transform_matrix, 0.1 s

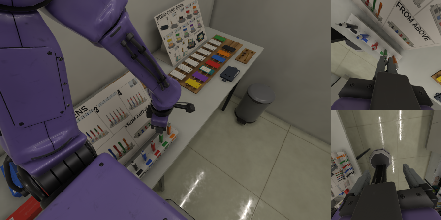R 380 -187 416, 0 0 -100, 0 -100 0, 94. L 333 231 156, -3 7 -100, 90 44 0, 11. Base. Head 36 54. Camera 109 43 671, 47 35 -81, 59 -81 0
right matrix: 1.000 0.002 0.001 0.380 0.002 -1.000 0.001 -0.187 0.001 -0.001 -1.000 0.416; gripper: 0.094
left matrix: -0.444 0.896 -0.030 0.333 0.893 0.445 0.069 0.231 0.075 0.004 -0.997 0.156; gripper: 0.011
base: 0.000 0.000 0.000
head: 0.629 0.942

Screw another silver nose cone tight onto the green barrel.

right matrix: 1.000 0.002 0.001 0.380 0.002 -1.000 0.001 -0.188 0.001 -0.001 -1.000 0.416
left matrix: -0.444 0.895 -0.027 0.333 0.893 0.445 0.069 0.231 0.074 0.006 -0.997 0.150; gripper: 0.000
head: 0.626 0.941
